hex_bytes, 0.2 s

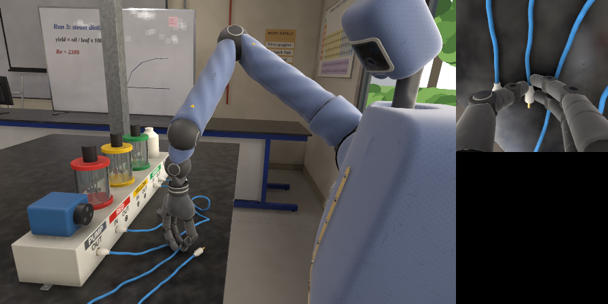R -134 525 733, 1 100 0, -81 0 58, 4, tips 0 -17 176, 15 5 177, -15 13 177. Base. Camera 1446, 1 28 96, 100 -4 0

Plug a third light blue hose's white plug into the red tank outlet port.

800800800800800800FFF800800800800800800800800800800800800
